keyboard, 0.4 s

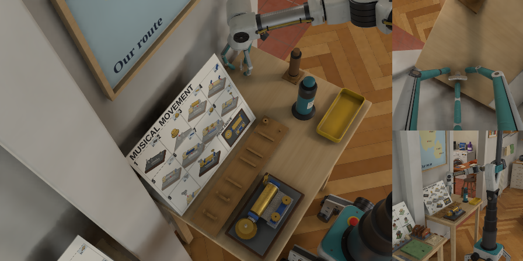R 10 1319 929, 0 100 0, -55 0 -84, 44, tips 0 -28 199, 24 14 199, -24 14 200. Base. Camera 2134, -10 88 46, 99 12 0

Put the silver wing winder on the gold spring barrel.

> a1 x17 thumb 0 10 0 index -9 -5 0 middle 10 -5 0
